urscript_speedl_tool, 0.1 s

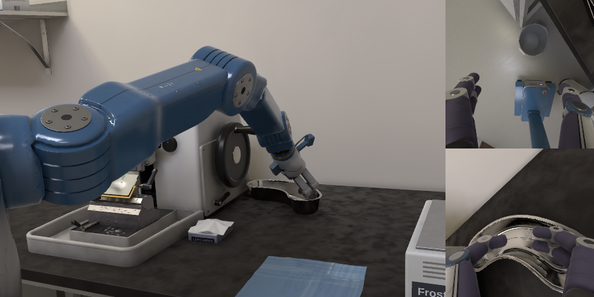R 169 360 1320, 30 72 63, 55 41 -73, 37, tips 0 -27 130, 12 27 130, -12 26 131. L -801 318 1036, 0 100 0, 95 0 32, 126, tips 0 75 145, 12 -74 147, -12 -74 147. Camera 416, -1 19 98, 100 6 0

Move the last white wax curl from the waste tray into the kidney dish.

speedl(in_tool([-0.066, 0.060, -0.146, -0.15, -0.18, 0.01]), a=5) # right
rq_move(181) # right
set_thumb([0.000, 0.000, 0.000]) # right
set_index([0.000, 0.000, 0.000]) # right
set_middle([0.000, 0.000, 0.000]) # right
speedl(in_tool([0.000, 0.000, 0.000, 0.00, 0.00, 0.00]), a=5) # left
rq_move(0) # left
set_thumb([0.000, 0.000, 0.000]) # left
set_index([0.000, 0.000, 0.000]) # left
set_middle([0.000, 0.000, 0.000]) # left
